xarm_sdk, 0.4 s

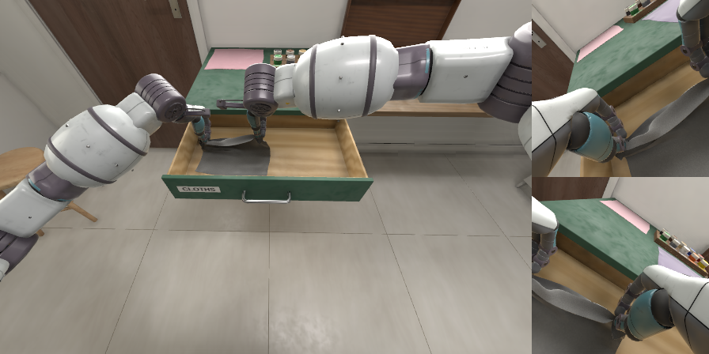R 795 38 771, -1 0 -100, 100 -1 -1, 0, tips 23 60 151, 29 77 153, 5 68 154. L 796 236 746, -1 0 -100, -100 0 1, 0, tips 23 -62 150, 31 -79 153, 6 -75 153. Base. Camera 253 1 1223, 62 1 -79, 2 -100 0
right.set_servo_cartesian([795.0, 37.5, 771.2, -179.4, 0.2, 89.6])
right.set_gripper_position(0)
right.move_thumb(22.6, 60.3, 150.7)
right.move_index(28.9, 77.2, 152.8)
right.move_middle(5.3, 68.4, 154.0)
left.set_servo_cartesian([795.8, 235.6, 745.6, 179.3, 0.1, -89.7])
left.set_gripper_position(0)
left.move_thumb(22.6, -61.9, 150.4)
left.move_index(30.6, -78.9, 153.3)
left.move_middle(6.1, -74.8, 152.9)
base.move(0.0, 0.0, 0.0)

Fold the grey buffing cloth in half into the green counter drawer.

right.set_servo_cartesian([768.4, 37.1, 763.1, -175.2, 0.3, 89.6])
right.move_thumb(26.1, 88.8, 135.0)
right.move_index(28.8, 59.6, 146.4)
right.move_middle(6.4, 57.2, 148.9)
left.set_servo_cartesian([778.4, 235.1, 741.6, 175.0, 0.0, -89.7])
left.move_thumb(25.9, -89.2, 135.6)
left.move_index(29.5, -60.4, 146.9)
left.move_middle(6.5, -66.4, 149.5)
base.move(0.1, 0.0, 0.0)
